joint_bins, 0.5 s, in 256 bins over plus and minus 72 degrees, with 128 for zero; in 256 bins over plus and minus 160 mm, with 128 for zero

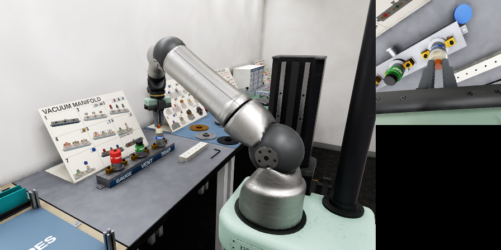R joints 96 55 -43 67 36 71 -24, -264 -573 144, 0 0 -100, -92 40 0, 13. Torso joints 513. Base. Camera 582 109 494, -81 -50 -31, -53 85 -1

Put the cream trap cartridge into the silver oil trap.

128 129 129 129 129 126 127 1 128 128 128 128
